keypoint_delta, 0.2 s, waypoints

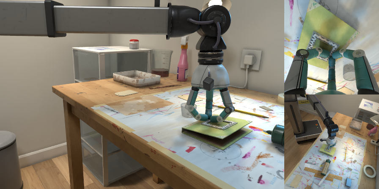R 177 222 539, 5 100 -5, -66 7 75, 6, tips 0 -14 132, 9 6 130, -7 5 131. Camera 241, 0 27 96, 100 -2 0

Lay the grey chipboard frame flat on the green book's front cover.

R500503500496500504504499495t500503499i498498499m502498499
